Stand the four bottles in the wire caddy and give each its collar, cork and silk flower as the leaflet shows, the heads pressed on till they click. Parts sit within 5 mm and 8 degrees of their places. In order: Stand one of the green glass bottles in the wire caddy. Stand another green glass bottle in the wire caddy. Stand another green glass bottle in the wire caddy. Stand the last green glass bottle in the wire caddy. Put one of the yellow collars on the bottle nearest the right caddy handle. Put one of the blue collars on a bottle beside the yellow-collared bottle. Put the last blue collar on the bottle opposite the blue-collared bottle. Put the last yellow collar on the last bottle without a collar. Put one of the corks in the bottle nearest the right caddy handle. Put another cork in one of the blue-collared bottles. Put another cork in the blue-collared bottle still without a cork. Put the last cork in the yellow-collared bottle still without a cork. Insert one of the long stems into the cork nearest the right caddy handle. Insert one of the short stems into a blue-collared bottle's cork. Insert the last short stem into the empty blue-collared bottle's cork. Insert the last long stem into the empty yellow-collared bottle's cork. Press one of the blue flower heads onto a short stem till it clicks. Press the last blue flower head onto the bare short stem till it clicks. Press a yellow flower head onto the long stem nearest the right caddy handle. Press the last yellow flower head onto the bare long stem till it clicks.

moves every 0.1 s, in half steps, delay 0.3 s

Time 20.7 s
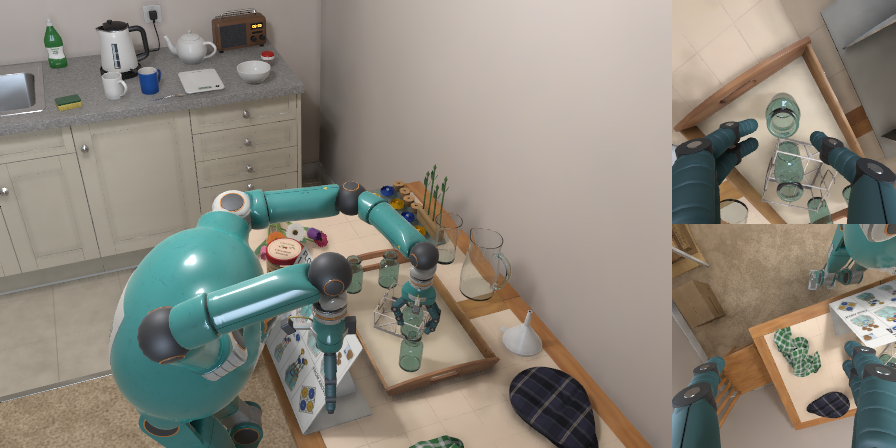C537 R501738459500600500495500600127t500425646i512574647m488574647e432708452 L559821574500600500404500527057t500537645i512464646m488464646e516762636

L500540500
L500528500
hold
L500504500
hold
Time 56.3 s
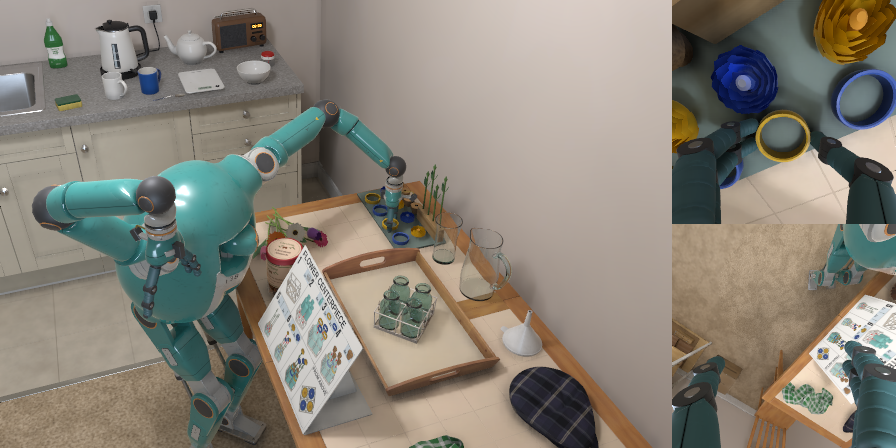C537 R419738514500600500547500588127t500425646i512574647m488574647e356708543 L558858739501600500482500402054t500536645i512465646m488465646e498755749

L502428461498512499500
L502424442500518500500
L504420432502520501500
L503422427500520500500
L504422425500520500500
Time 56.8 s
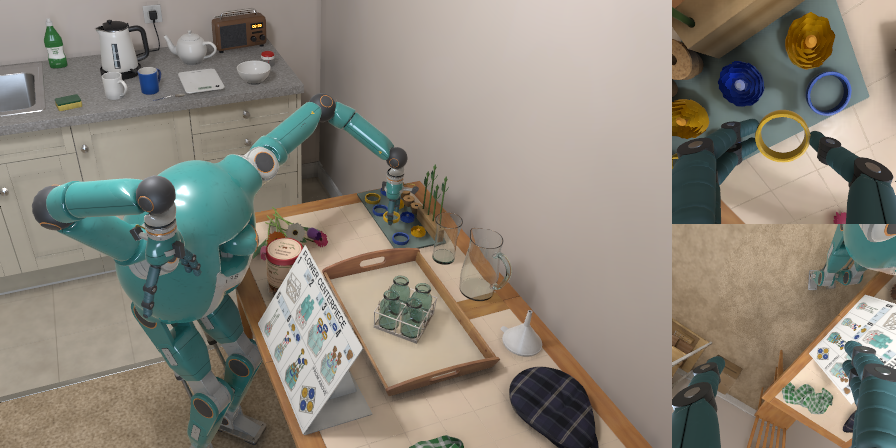C537 R419738514500600500547500588127t500425646i512574647m488574647e356708543 L558845733501600499476499403053t500535645i512465646m488465646e494750750

L504426423500522500500
L504434417500522500500
L502446410500522500500
L503454402500524500500
L505466396500526500500
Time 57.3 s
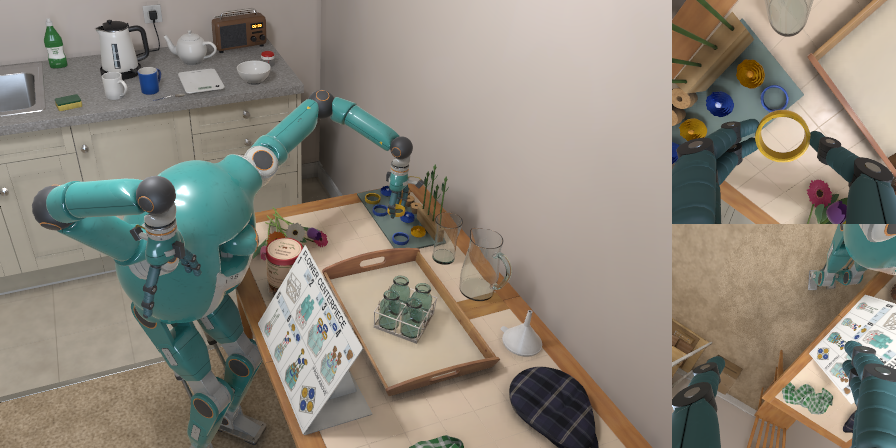C537 R419738514500600500547500588127t500425646i512574647m488574647e356708543 L559824712502600500457500410053t500535645i512465646m488465646e494747749

L506478394500526500500e553520454
L506488394500526500500e556520447
L506496394500526500500e556522440
L504502392500524500500
L504500392500524500500
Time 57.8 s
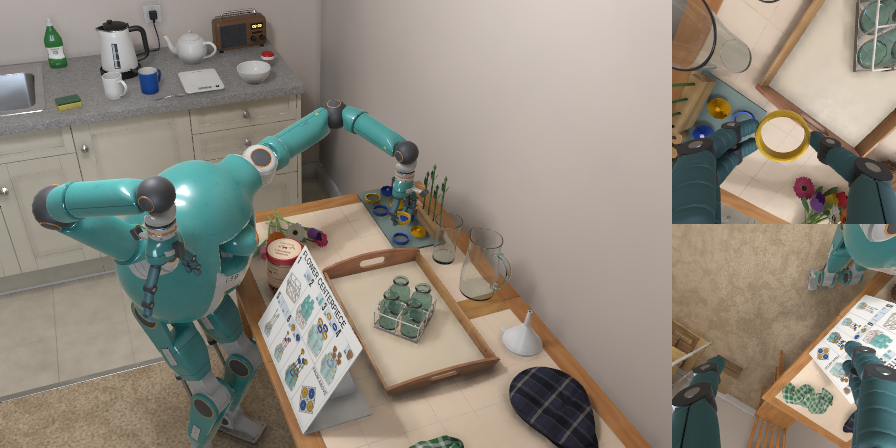C537 R419738514500600500547500588127t500425646i512574647m488574647e356708543 L560814685502600500437501422053t500535645i512465646m488465646e505752741

L505498390500526500500
L504502392501526498500
L506504392501528498500
L506506394501528498500
L504510394500528500500
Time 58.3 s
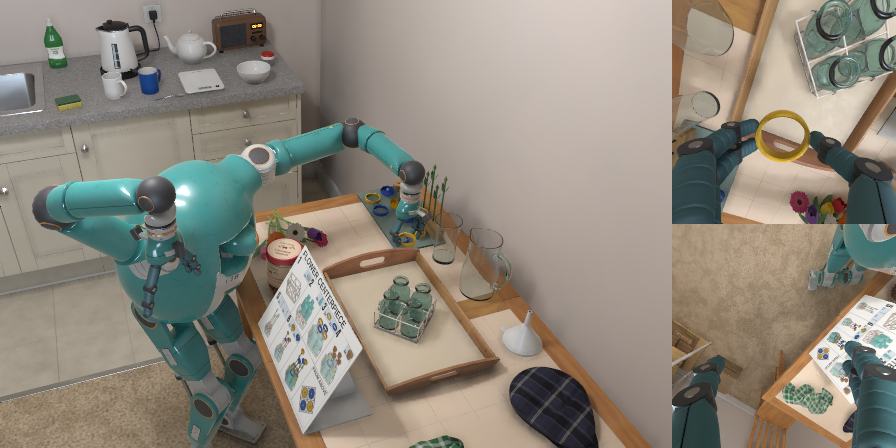C537 R419738514500600500547500588127t500425646i512574647m488574647e356708543 L561814656502600500421501439053t500535645i512465646m488465646e519758722

L504514392500526500500
L504516394499526497500e514508401
L505518396499528497500e507506403
L504518404501526498500
L502518418501524498500
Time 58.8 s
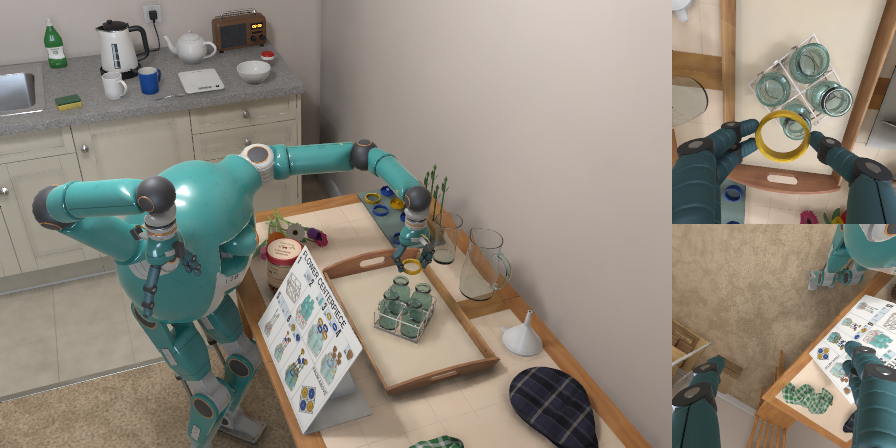C537 R419738514500600500547500588127t500425646i512574647m488574647e356708543 L562816627502600500408502461053t500535645i512465646m488465646e528763697

L504510438499518497500
L502510456498512499500
L502506475500506500500
L501502490
hold
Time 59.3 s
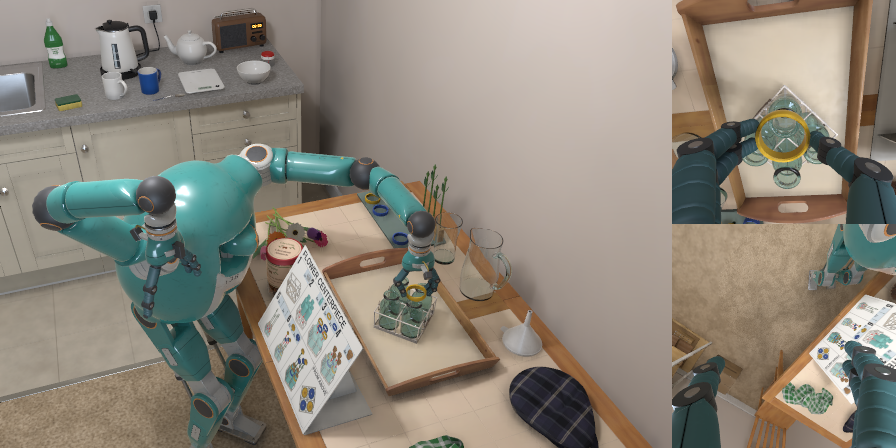C537 R419738514500600500547500588127t500425646i512574647m488574647e356708543 L563820605503600499402503482053t500535645i512465646m488465646e528765674

hold
L497516514
L497532522
L499536521
L501534509
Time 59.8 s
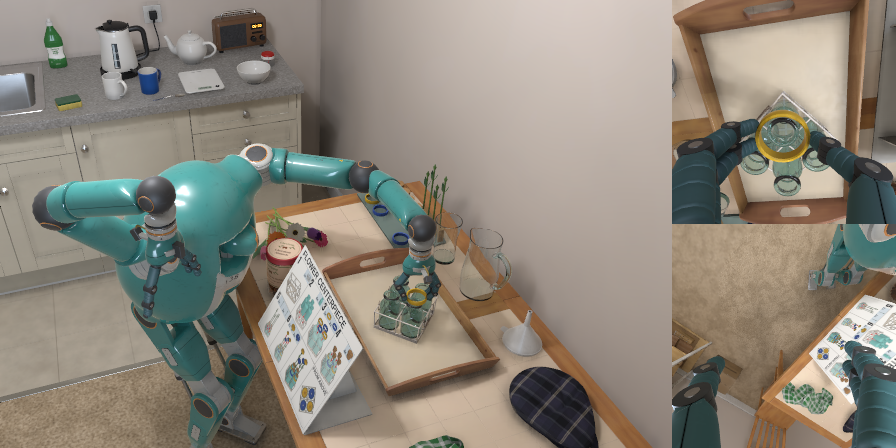C537 R419738514500600500547500588127t500425646i512574647m488574647e356708543 L563821603504600499401503483053t500535645i512465646m488465646e527765670

L499540504
L498546499
L500540500
L500532500
L500516500
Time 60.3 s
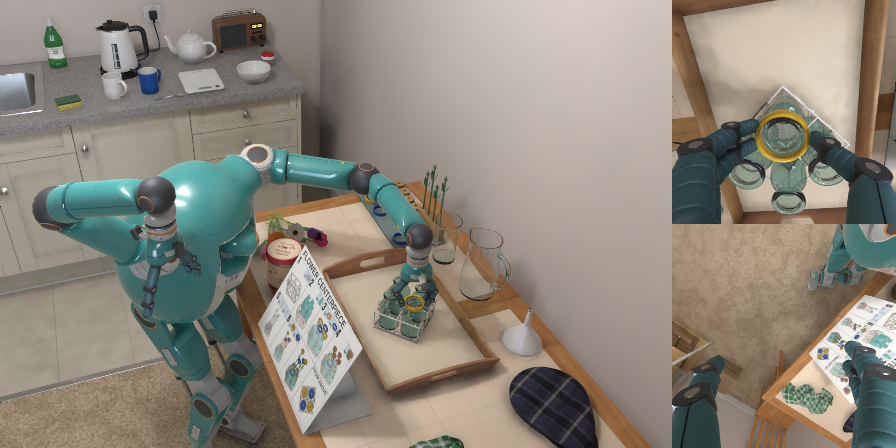C537 R419738514500600500547500588127t500425646i512574647m488574647e356708543 L563832606503600500401503483053t500535645i512465646m488465646e528770674

hold
hold
L500504500500502500500
hold
L500504500500500500500
hold
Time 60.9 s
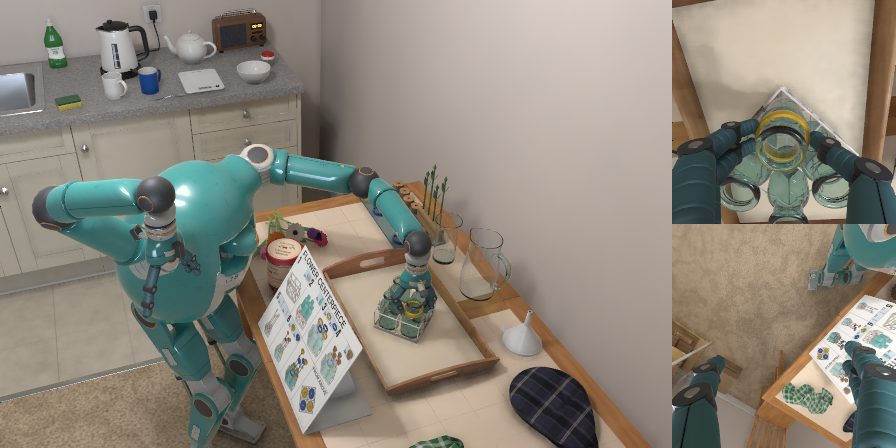C537 R419738514500600500547500588127t500425646i512574647m488574647e356708543 L562837606504600499401503483052t500535645i512465646m488465646e527773674

Lt500493499i500505499m500506499
Lt500498500i500502500m500502500
L502506501t500501500i500499500m500499500
Lt500502500i500498500m500498500
L499498502t500503500i500496500m500497500
L499476502t500504500i500495500m500496500
L500454500500498500500t500506500i500495500m500495500
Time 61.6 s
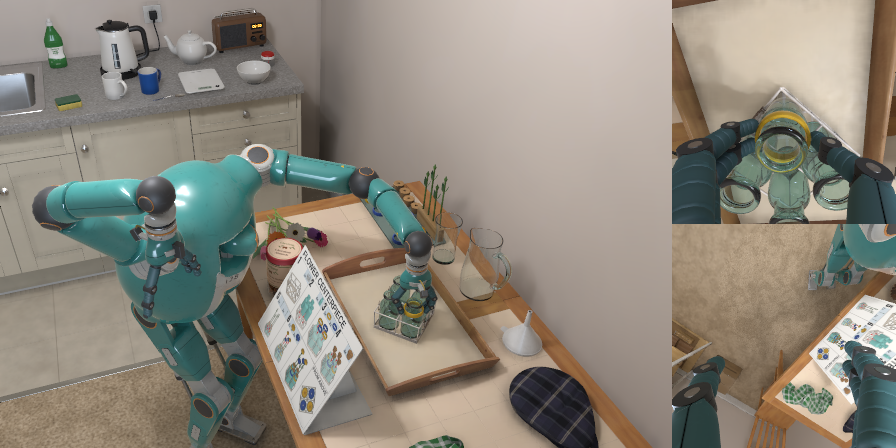C537 R419738514500600500547500588127t500425646i512574647m488574647e356708543 L563837606504600499401503484055t500536645i512465646m488464646e527773674

L500442500500492500500
L501440504500484500500
L501456536500478500500
L501474566499474502500
L501490572499468502500
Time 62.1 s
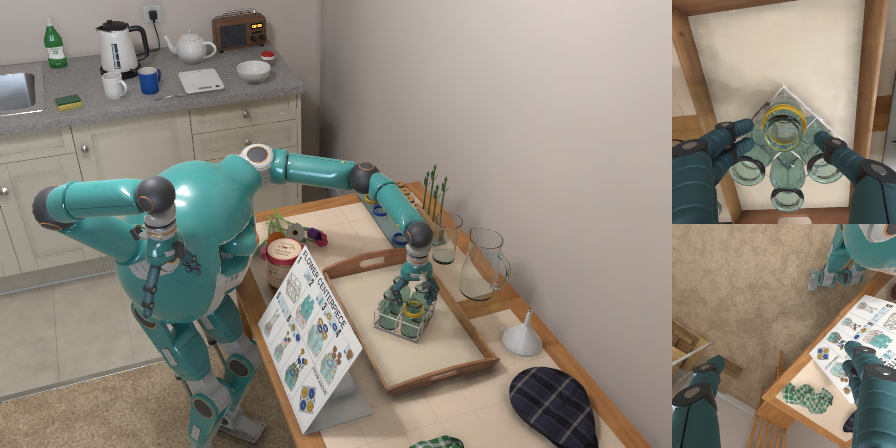C537 R419738514500600500547500588127t500425646i512574647m488574647e356708543 L563827606504600499402504480066t500542645i512459646m488459646e528769674

L501494566499464502500
L499498571499464502500
L500500582500464500500
L503500594500464500500
L503500598499464502500
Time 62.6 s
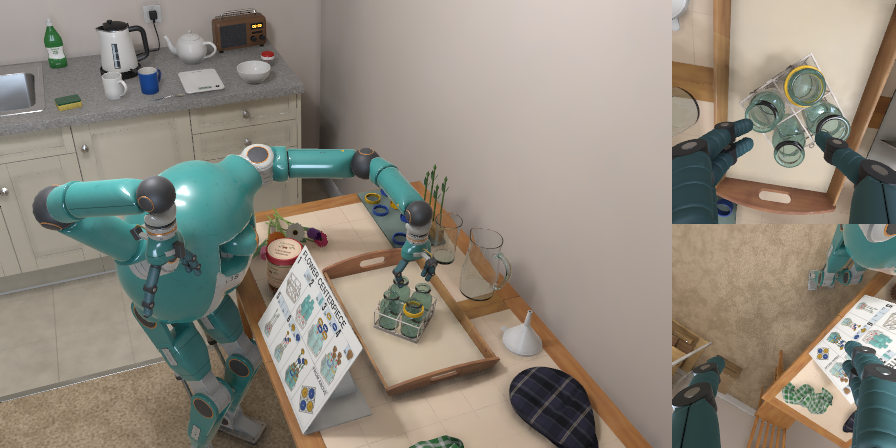C537 R419738514500600500547500588127t500425646i512574647m488574647e356708543 L563822623503600499412502453067t500543645i512459646m488458646e529766689

L501500599499464502500
L501500599499464502500
L502500602499462502500
L503500600500462500500
L502502595500464500500
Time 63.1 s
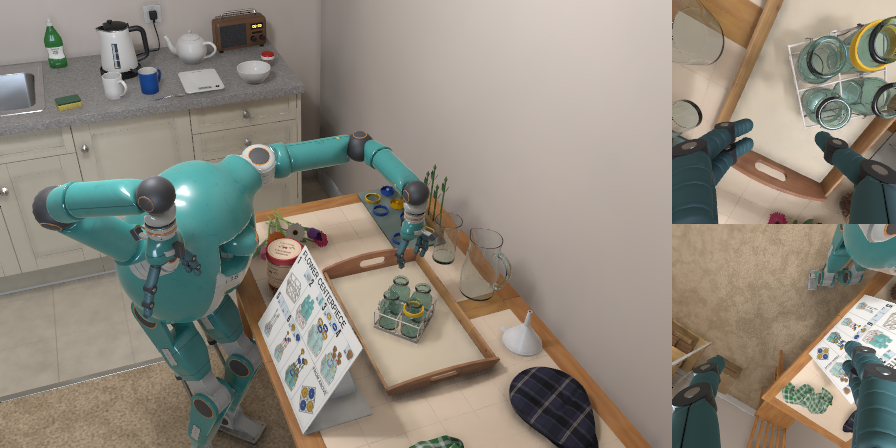C537 R419738514500600500547500588127t500425646i512574647m488574647e356708543 L564822648503600500433502426067t500543645i512459646m488458646e525764711

L501504591499464502500
L502506583499464502500
L500510576500464500500
L499518578500466500500
L501526585499466502500
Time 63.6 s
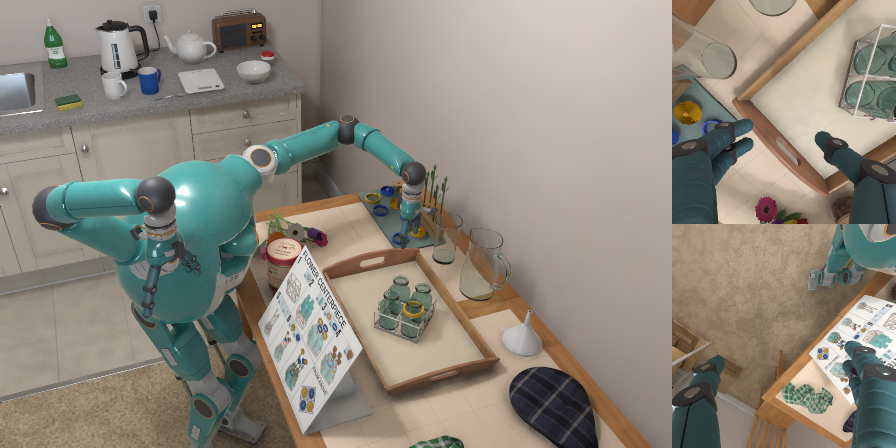C537 R419738514500600500547500588127t500425646i512574647m488574647e356708543 L564823674502600500462500407067t500543645i512459646m488458646e515759730

L502538589499466502500
L503546592500466500500
L501552587500466500500
L501554578500466500500
L501550566500470500500
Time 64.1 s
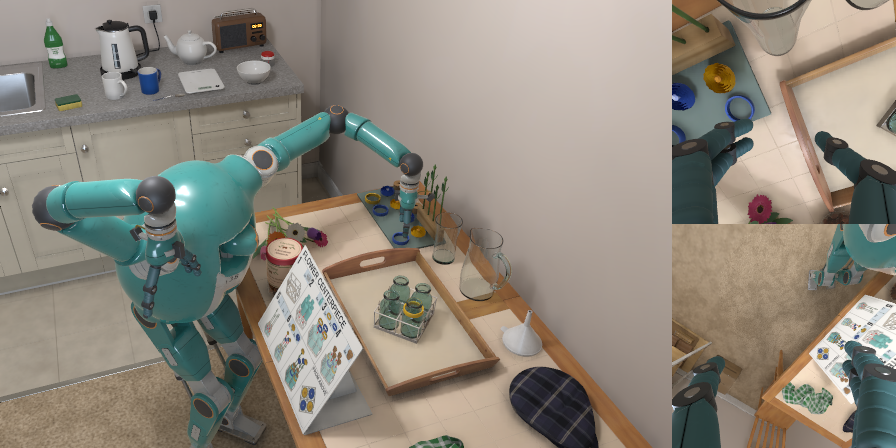C537 R419738514500600500547500588127t500425646i512574647m488574647e356708543 L565830697501600499494499400067t500543645i512459646m488458646e506756741

L501540553500476500500
L501530536500482500500
L501520523500488500500
hold
L499502502
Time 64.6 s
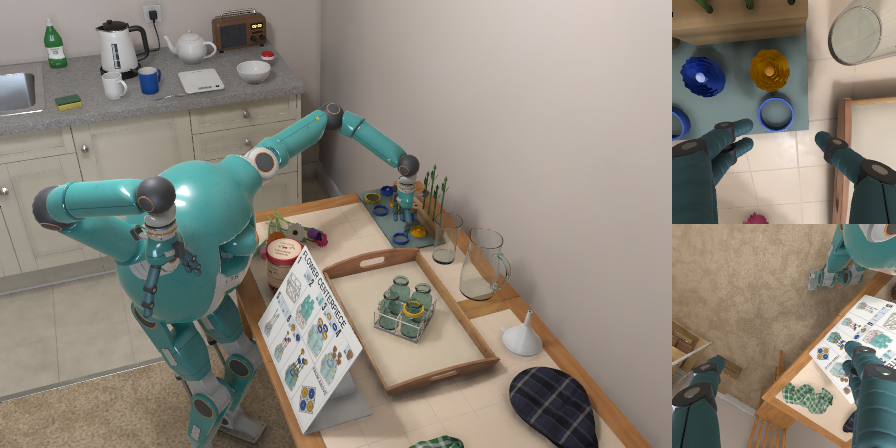C537 R419738514500600500547500588127t500425646i512574647m488574647e356708543 L565843715501600499522499402067t500543645i512459646m488458646e502756746

hold
L500500500
L500504500
L502520501
L502538501e509512492
L502548501e514516490
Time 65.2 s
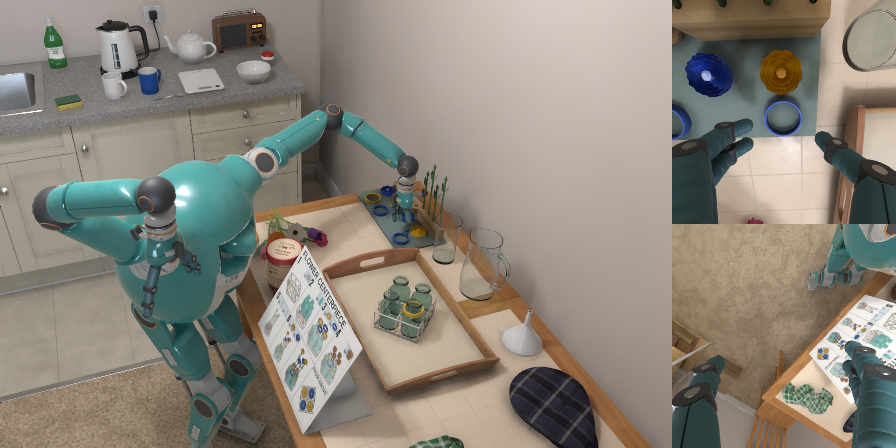C537 R419738514500600500547500588127t500425646i512574647m488574647e356708543 L565845717501600499525499403067t500543645i512459646m488458646e501757746

L503550499
L500542500
L500526500
L500512500
hold
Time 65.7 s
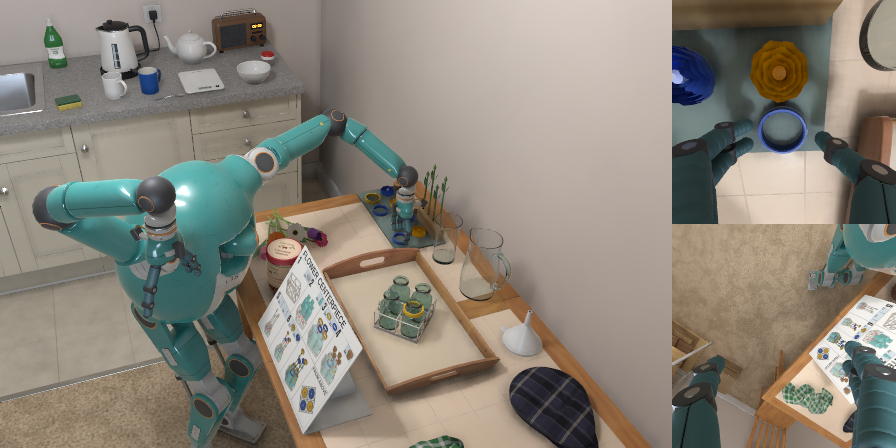C537 R419738514500600500547500588127t500425646i512574647m488574647e356708543 L565856717500600499525499403067t500543645i512459646m488458646e504761744

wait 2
Lt500495500i500505500m500505500
hold
Lt500495500i500505500
Lt500495500i500505500m500505500
Lt500495500i500505500m500505500
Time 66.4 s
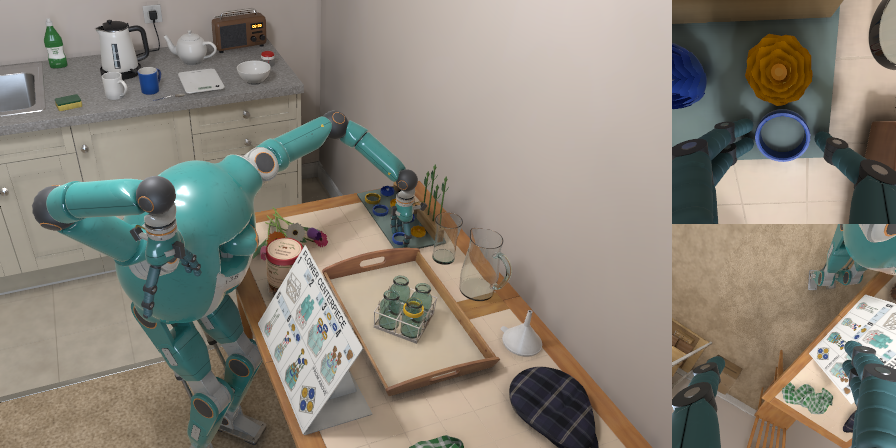C537 R419738514500600500547500588127t500425646i512574647m488574647e356708543 L565858717501600499525499403066t500542645i512459646m488459646e505762744

Lt500495500i500505500
Lt500501500i500500501m500505500
Lt500498500i500501500m500501500
Lt500494499i500504500m500503500
Lt500490498i500507499m500505499
L500488500i500508499m500506499
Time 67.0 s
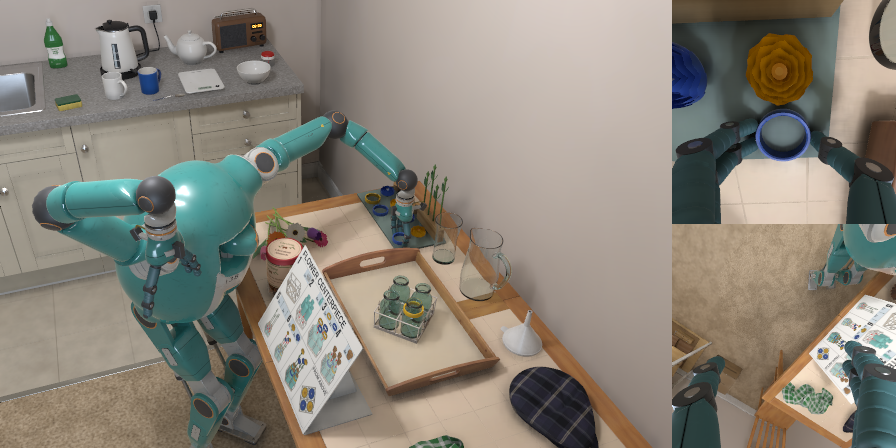C537 R419738514500600500547500588127t500425646i512574647m488574647e356708543 L565858717501600499525499403055t500537645i512464647m488465646e505762744

L501466498t500491499i500509499m500507499
L499442483
L494428460
L492422442502498501500
L492420434
L490424427
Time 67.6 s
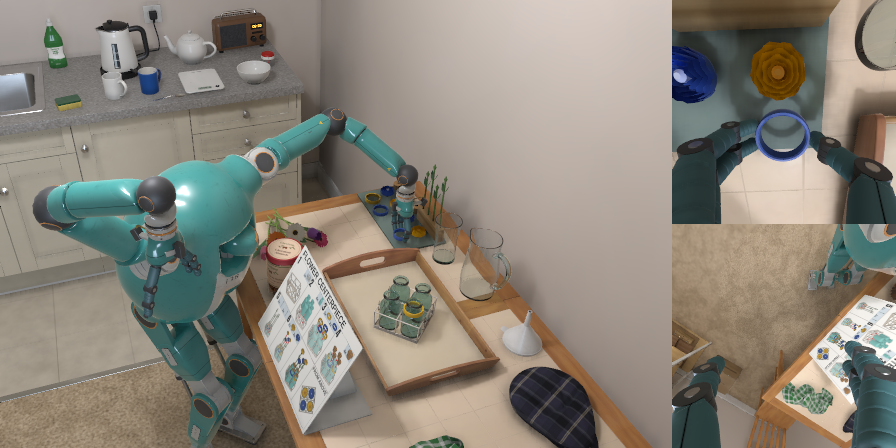C537 R419738514500600500547500588127t500425646i512574647m488574647e356708543 L565851716501600499525499403053t500535645i512465647m488465646e503759745

L488432422499498502500
L489442412
L489454406502498501500
L487466399502498501500e537504459
L486478396e542510449
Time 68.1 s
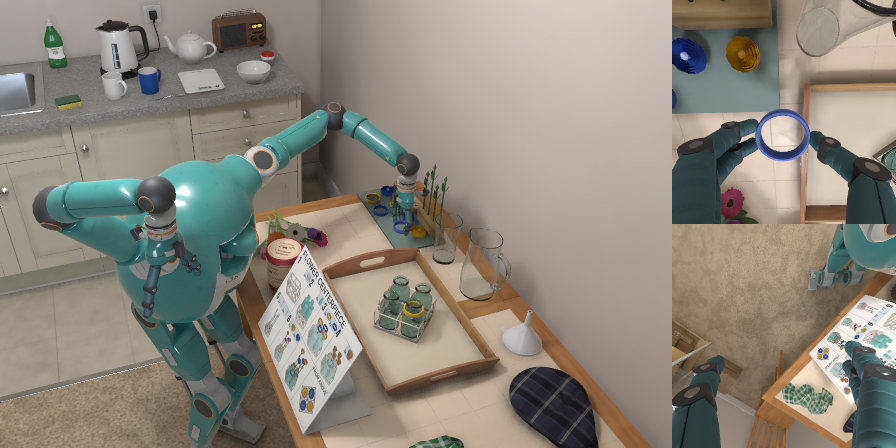C537 R419738514500600500547500588127t500425646i512574647m488574647e356708543 L563830698501600500526500404053t500535645i512465647m488465646e504755743

L485488394499496502500e544518443
L484498396e544522437
L487498394500498500500e542518432
L487498392500498500500
L485502394502498501500
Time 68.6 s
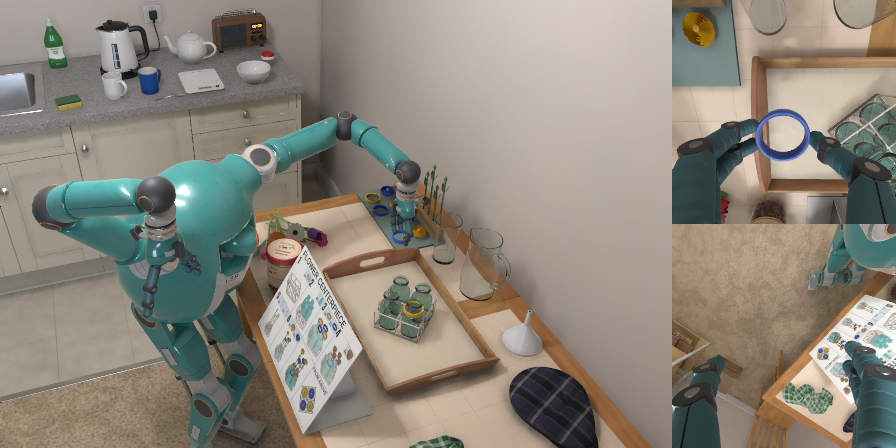C537 R419738514500600500547500588127t500425646i512574647m488574647e356708543 L559822670500600501528501404053t500535645i512465647m488465646e515758731

L485502394500498500500
L485502394500498500500
L486500396500496500500
L487500405
L489500418
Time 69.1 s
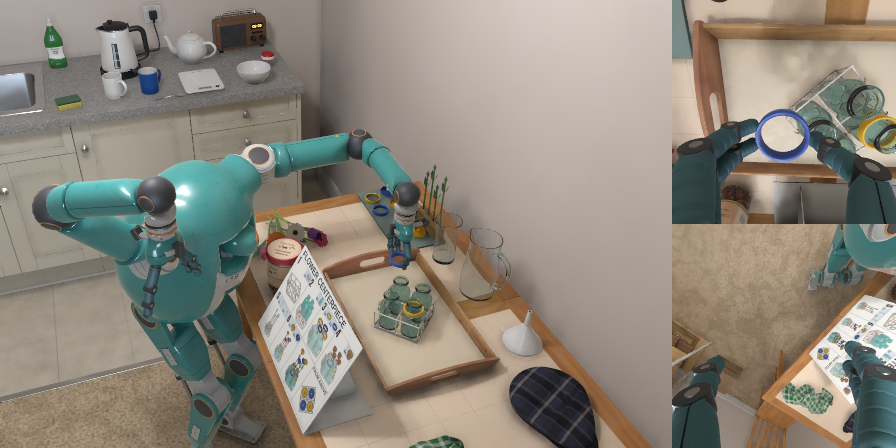C537 R419738514500600500547500588127t500425646i512574647m488574647e356708543 L554822641499600501530502405053t500535645i512465647m488465646e525763710

L492500436
L493500458501498498500
L497500476
L499500491
hold
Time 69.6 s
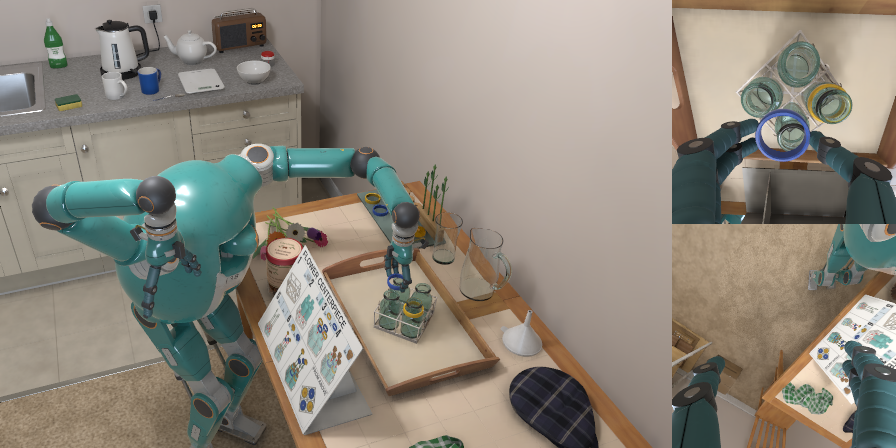C537 R419738514500600500547500588127t500425646i512574647m488574647e356708543 L551822618499600502532502405053t500535645i512465647m488465646e528765689

hold
hold
L489514496499500502500
L479528493
L482534496
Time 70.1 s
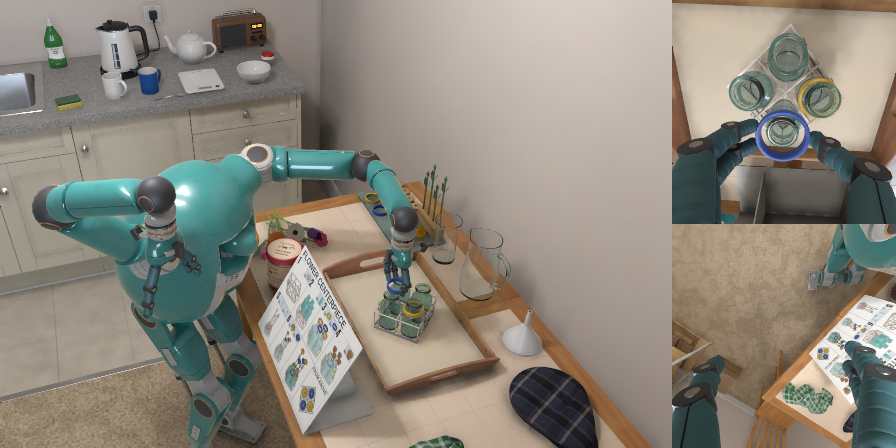C537 R419738514500600500547500588127t500425646i512574647m488574647e356708543 L551822615500600502533502406053t500535645i512465647m488465646e529765685

L492532497
L498538499
L500544500
L500540500
L500530500
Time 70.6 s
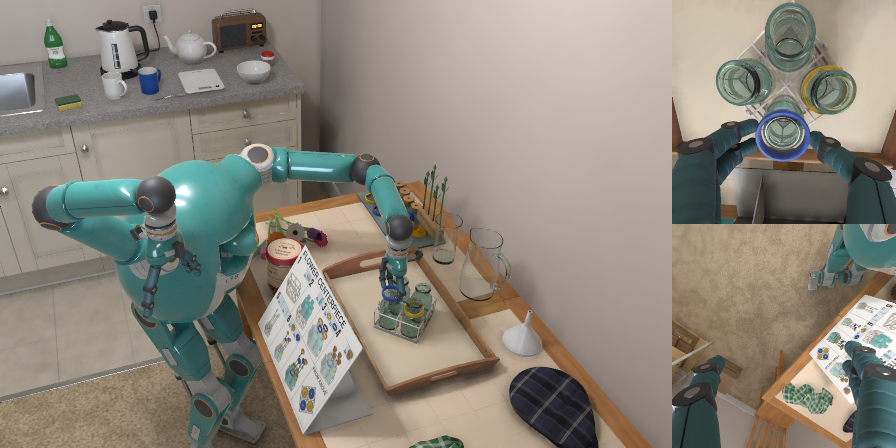C537 R419738514500600500547500588127t500425646i512574647m488574647e356708543 L547829614499600502533502406053t500535645i512465647m488465646e529769686

L500516500
hold
hold
hold
Lt500495500i500504500m500503500
L499506502t500501500i500501500m500500501
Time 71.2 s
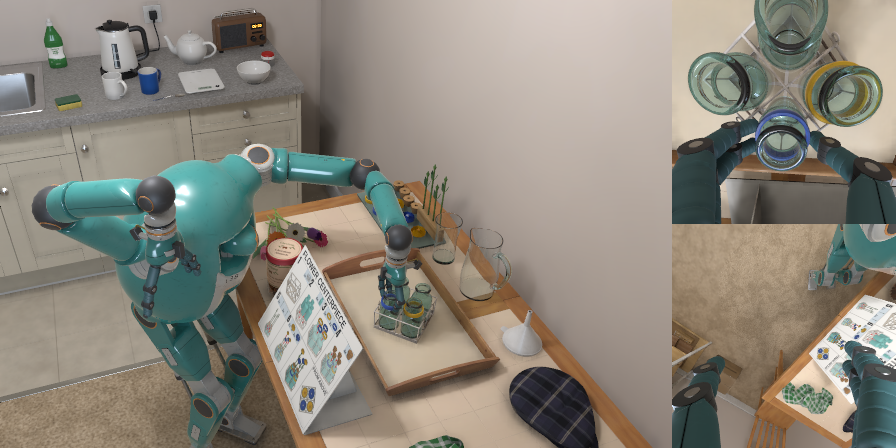C537 R419738514500600500547500588127t500425646i512574647m488574647e356708543 L547836614499600501533502406053t500535645i512465647m488465646e528773685

Lt500501500i500498500m500498500
L500498500t500503500i500497500m500497500
L500476500t500503500i500496500m500496500
L500454500t500506500i500494500m500494500
L500444500500492500500i500496500m500496500
L501446504500482500500m500497500
L500458532500476500500e499470534
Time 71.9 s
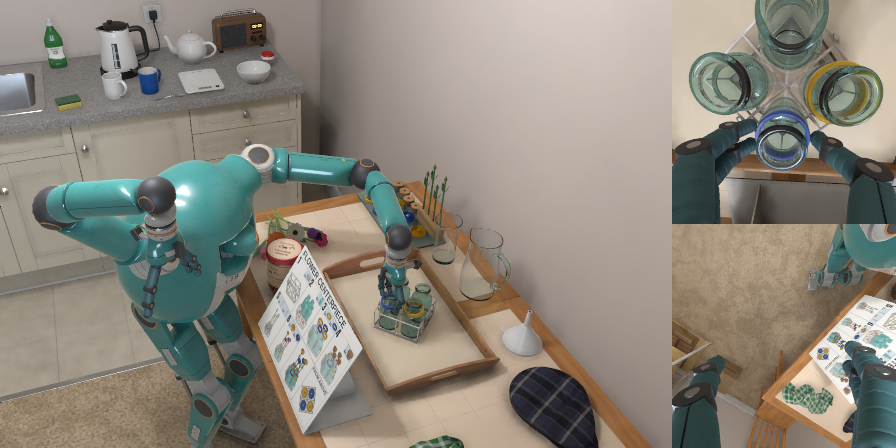C537 R419738514500600500547500588127t500425646i512574647m488574647e356708543 L547835614499600502533502406059t500538646i512462647m488462647e528772685

L501472559500472500500
L501484566500468500500
L501492559500464500500
L501498559500462500500
L501500568500462500500
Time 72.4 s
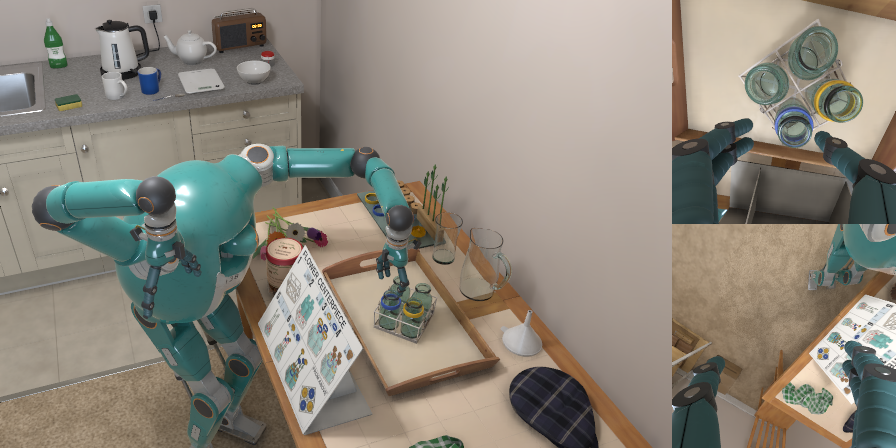C537 R419738514500600500547500588127t500425646i512574647m488574647e356708543 L547823620499600501548502412067t500543646i512458647m488458647e528765692

L502500583500464500500
L501500593500464500500
L501500597500464500500
L501500597502462501500
L502500595502462501500
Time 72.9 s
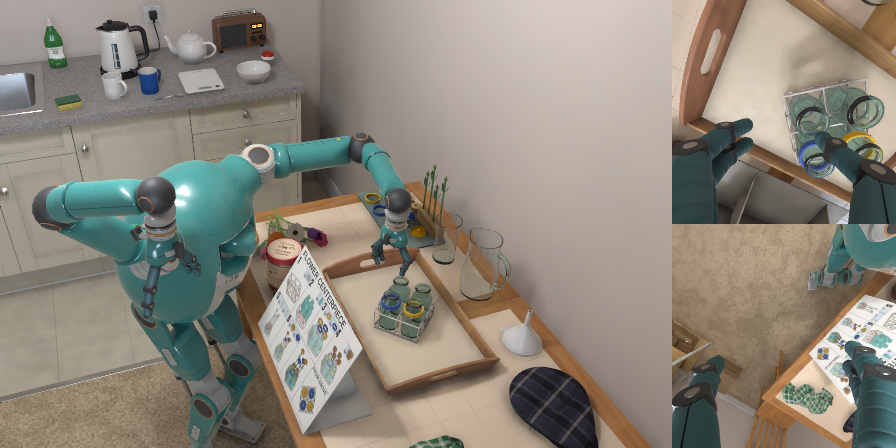C537 R419738514500600500547500588127t500425646i512574647m488574647e356708543 L548822639499600500575501434067t500543646i512458647m488458647e525763710

L502500595500464500500
L501500597500464500500
L501500597500464500500
L501502597500462500500
L502500595500462500500
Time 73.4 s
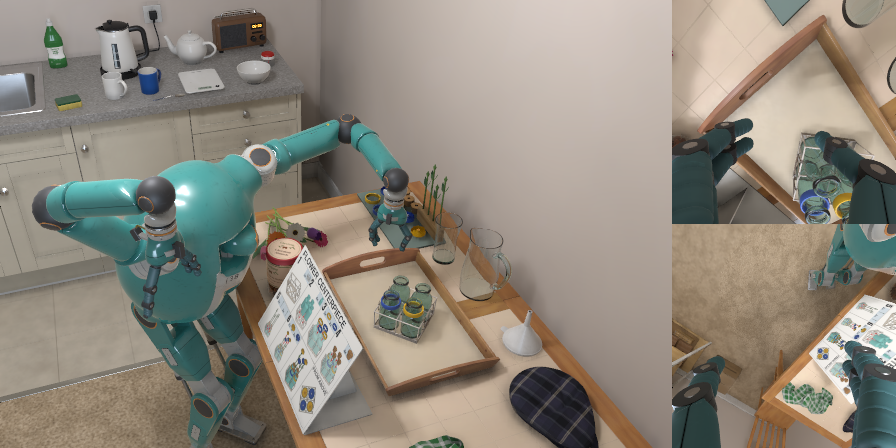C537 R419738514500600500547500588127t500425646i512574647m488574647e356708543 L549822665499600500593501464067t500543646i512458647m488458647e514758731

L502500595500464500500
L501500597500464500500
L501502593502464501500
L501504587502462501500
L501506578500462500500
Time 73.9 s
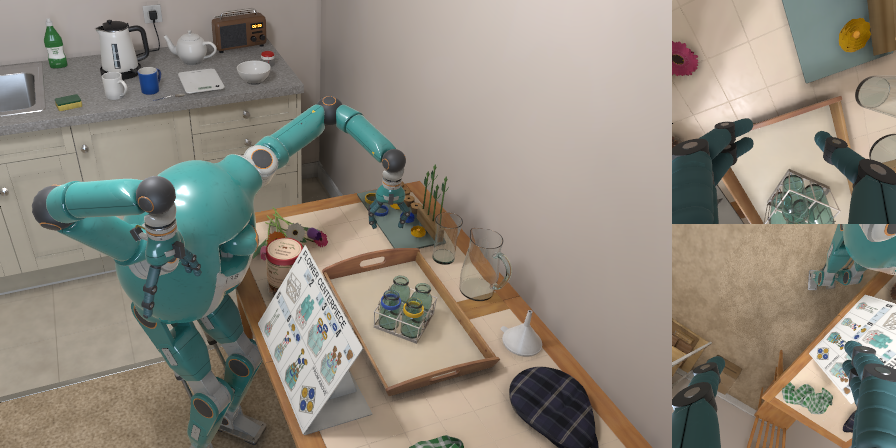C537 R419738514500600500547500588127t500425646i512574647m488574647e356708543 L549822692499600499600501498067t500543646i512458647m488458647e499749746

L501508572500464500500
L502516577500464500500
L501524587501464498500
L501530593501464498500
L501536593500464500500
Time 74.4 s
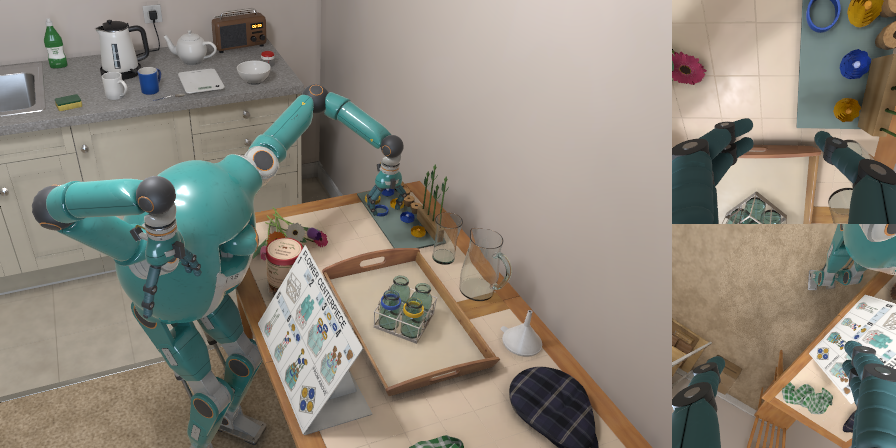C537 R419738514500600500547500588127t500425646i512574647m488574647e356708543 L550824714499600499595501532067t500543646i512458647m488458647e489743752

L501540587500464500500e494508506
L501544580501464498500
L503544575501464498500
L499544571502464501500
L501538561502470501500
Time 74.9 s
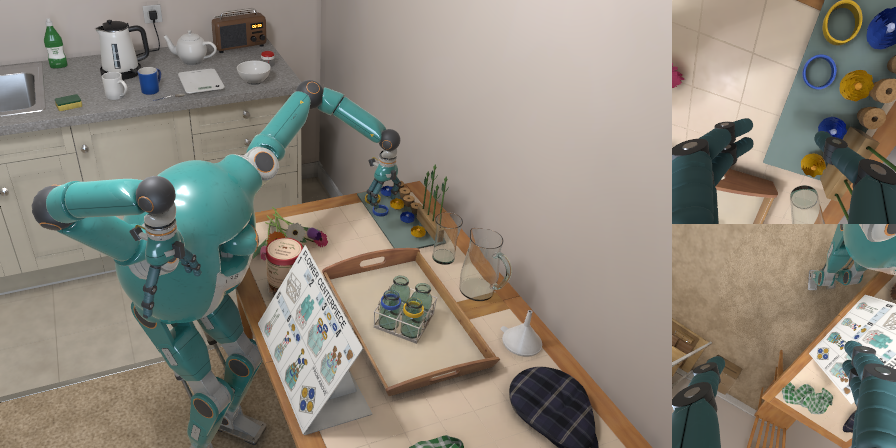C537 R419738514500600500547500588127t500425646i512574647m488574647e356708543 L550832739499600499578501563067t500543646i512458647m488458647e484741753

L500532551500474500500
L501522536501482498500
L501514523501488498500
L501506511
hold
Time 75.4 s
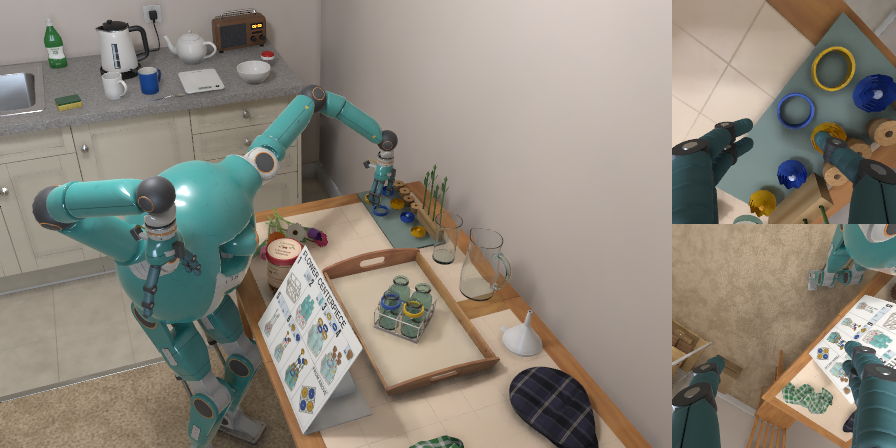C537 R419738514500600500547500588127t500425646i512574647m488574647e356708543 L550843756500600499556501583067t500543646i512458647m488458647e487744753

hold
L499518502502500501500
L499538504
L499550504
L499550502
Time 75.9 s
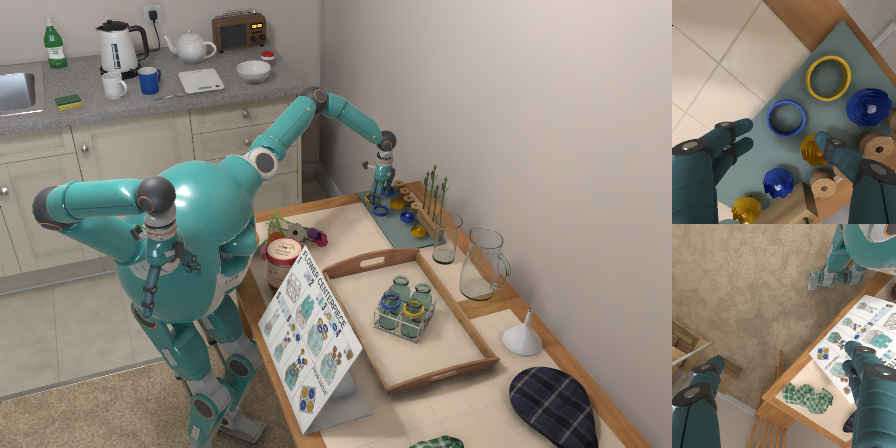C537 R419738514500600500547500588127t500425646i512574647m488574647e356708543 L550845759500600499551500586067t500543646i512458647m488458647e488745753

L498540499
L500526500
L500512500
hold
L500502500
